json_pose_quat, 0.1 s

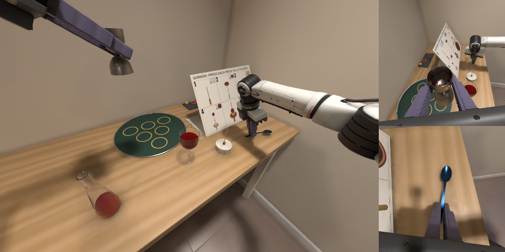R 637 -278 29, 11 -36 -93, -95 -31 1, 7. L 484 178 386, 65 -49 -58, -61 -80 0, 44. Base. Head 3 36. Camera 157 4 419, 80 4 -59, 4 -100 0
{"right": {"position": [0.637, -0.278, 0.029], "rotation": [0.116, 0.796, -0.574, 0.152], "gripper": 0.007}, "left": {"position": [0.484, 0.178, 0.386], "rotation": [0.146, 0.843, -0.284, 0.432], "gripper": 0.044}, "base": [0.000, 0.000, 0.000], "head": [0.045, 0.637]}

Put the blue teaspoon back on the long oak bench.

{"right": {"position": [0.637, -0.278, 0.015], "rotation": [0.116, 0.796, -0.575, 0.153], "gripper": 0.000}, "left": {"gripper": 0.034}}
